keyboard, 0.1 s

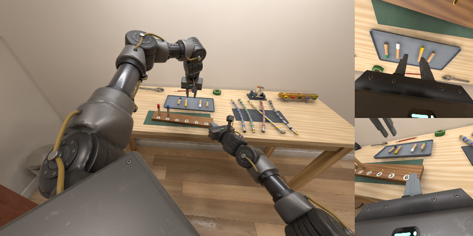R 188 501 537, -19 33 92, 98 0 21, 0. L 83 429 711, 5 96 29, -98 0 18, 31. Camera 535, 0 65 76, 100 0 0

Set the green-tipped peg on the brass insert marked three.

L> d21 f5 w7 i3 l1
